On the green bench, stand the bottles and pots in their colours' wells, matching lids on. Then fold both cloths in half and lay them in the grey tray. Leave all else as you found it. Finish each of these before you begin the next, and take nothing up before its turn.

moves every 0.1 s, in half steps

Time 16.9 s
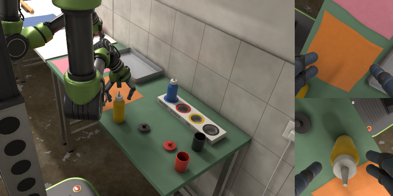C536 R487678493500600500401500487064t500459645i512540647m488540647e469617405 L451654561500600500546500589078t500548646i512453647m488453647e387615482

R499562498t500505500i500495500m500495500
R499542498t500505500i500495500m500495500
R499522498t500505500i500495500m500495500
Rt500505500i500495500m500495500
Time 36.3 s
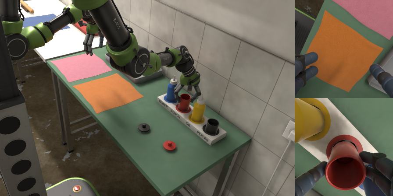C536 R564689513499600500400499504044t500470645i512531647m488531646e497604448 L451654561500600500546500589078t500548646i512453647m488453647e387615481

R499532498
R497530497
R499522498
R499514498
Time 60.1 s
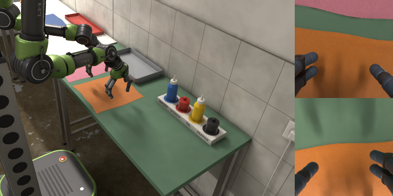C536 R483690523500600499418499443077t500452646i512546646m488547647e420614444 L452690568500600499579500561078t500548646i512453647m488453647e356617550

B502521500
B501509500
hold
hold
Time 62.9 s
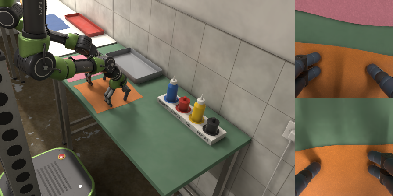C536 R482706525499600499418499443070t500456646i512543646m488543646e419615453 L451705569500600500579500561068t500543646i512458647m488458647e357617556

Rt500505500i500495500m500495500 Lt500495500i500505500m500505500
Rt500505500i500495500m500495500 Lt500495500i500505500m500505500
Rt500505500i500495500m500495500 Lt500495500i500505500m500505500
Rt500505500i500495500m500495500 Lt500495500i500505500m500505500
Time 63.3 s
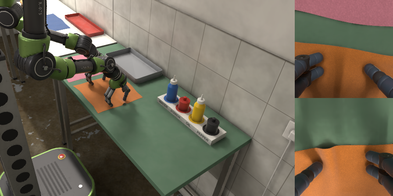C536 R482706525499600499418499443064t500460646i512540646m488540647e419615453 L451705569500600500579500561060t500539646i512461647m488463647e357617556

Rt500505500i500495500m500495500 Lt500495500i500505500m500505500
Rt500505500i500495500m500495500 Lt500495500i500505500m500505500
Rt500505500i500495500m500500501 Lt500495500i500505500m500505500
Rt500505500i500495500m500501500 L499502498t500495500i500505500m500505500
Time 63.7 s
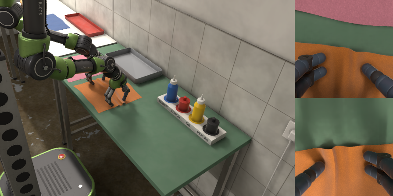C536 R482705525499600499418499443057t500463646i512536646m488539647e419615453 L451705569500600500579500561052t500535646i512465647m488467647e357617556

Rt500505500i500495500 Lt500495500i500505500m500505500
Rt500505500i500495500 Lt500494500i500505500m500506500
Rt500505500i500495500 Li500505500m500506500
Rt500506500i500495500 Lt500494500i500505500m500506500
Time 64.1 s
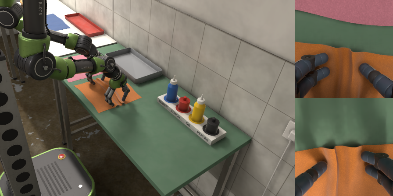C536 R482705525500600499418499443053t500466646i512533647m488539647e419615453 L451705569500600500579500561044t500532646i512469647m488472647e357617556

Ri500495500 Lt500494500i500506500m500506500
Rt500506500i500495500 Lt500494500i500506500m500506500
Rt500506500i500495500 Lt500493499i500506499m500506499
Rt500506500i500495500 L497502500498500501500t500493499i500506499m500506499
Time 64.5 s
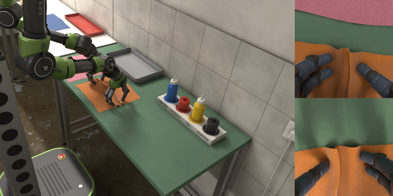C536 R482705525500600499418499443048t500470646i512531647m488539647e419615453 L451705569500600500579500561034t500527646i512475647m488478647e357617556

Rt500506499i500495500 Lt500493499i500506499m500506499
Rt500507499i500495500 Li500505500m500505500
Rt500507499i500494500 Lt500494499i500504500m500505500
Rt500505500 Lt500495500i500504501
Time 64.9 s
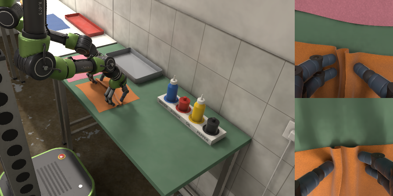C536 R482705525499600499418499443040t500477645i512529647m488539647e419615452 L451705569500600499579501561023t500522645i512481646m488484647e357617556

Rt500505500i500494500 Lt500495500i500504500m500505500
Rt500505500 Lt500495500i500505500m500505500
Rt500505500i500499500 L499502498t500494500i500505500m500505500
Rt500505500 Lt500494500i500505500m500505500
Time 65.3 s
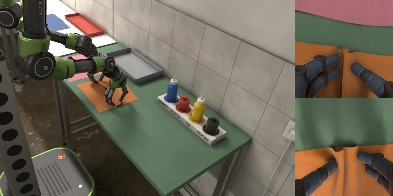C536 R482705524499600499418499443034t500483645i512528647m488539647e419615453 L451705569500600500579500561015t500519646i512485647m488489647e357617556

Rt500505500 Lt500499500i500505500m500505500
Rt500505500 Li500505500m500505500
Rt500505500i500499500 Li500505500m500505500
Rt500506500 Li500505500m500505500
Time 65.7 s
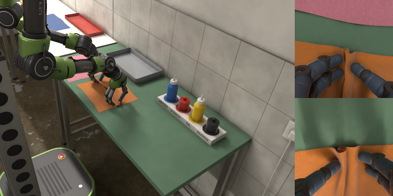C536 R482705525499600499418499443031t500486646i512529647m488539647e420615453 L451705569500600500579500561010t500519646i512490647m488493647e357617556

Rt500506500 Li500506500m500505500
Rt500506500 Li500506500m500505500
Rt500507499 Li500506500
Rt500507499 Li500507499
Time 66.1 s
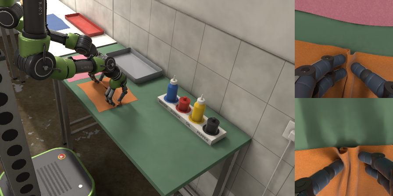C536 R482705525500600499418499443025t500492646i512529647m488539647e420615453 L451705568499600499579501561006t500519646i512494648m488498647e357617556

Rt500507499 Lt500491497i500507497m500507497
Rt500503499i500498500m500498500 Lt500482493i500513493m500513493
Rt500510495i500491498m500490499 Lt500476489i500518490m500517490
Rt500517490i500484496m500483498 Li500515492
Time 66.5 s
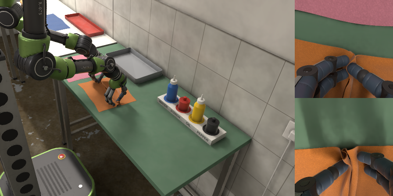C536 R482706525499600499418499443014t500500643i512526646m488535646e419615453 L451705568499600499579501561000t500513644i512499645m488501646e357617556

Rt500519488i500481494m500481496
Ri500484496m500485497 Lt500482491
Rt500510494i500486496m500489497
Rt500510495m500492499
Ri500485496
Rm500492498
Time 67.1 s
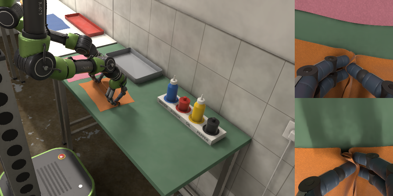C536 R482706525499600499418499443000t500508640i512520646m488524645e419615453 L451705568499600499579501561000t500512644i512499645m488501646e357617556

Rt500510494i500484495m500491498
R500498500 L498498501
R500490500m500490497 L498490501
R500474500 L500478500
R497456500i500483494 L500458500
